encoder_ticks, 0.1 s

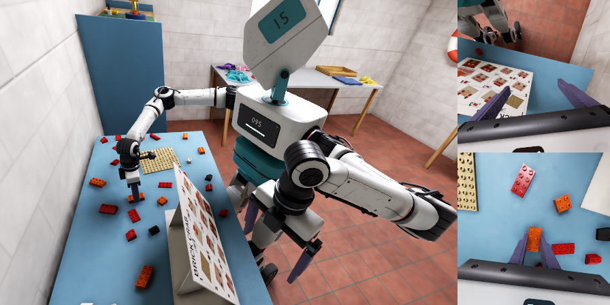R joints 84 39 -103 77 -91 73 -127, 536 -252 781, 0 0 -100, 24 97 0, 30. L joints 114 63 -89 101 -74 109 -139, 420 340 1070, 0 0 -100, 0 100 0, 128. Torso joints 334. Base. Camera 711 460 1533, -57 -59 -58, -77 63 12
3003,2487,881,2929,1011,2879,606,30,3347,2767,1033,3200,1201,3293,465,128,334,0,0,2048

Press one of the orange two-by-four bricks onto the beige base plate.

3016,2492,885,2940,1016,2892,609,0,3347,2767,1033,3200,1201,3293,465,128,334,0,0,2048
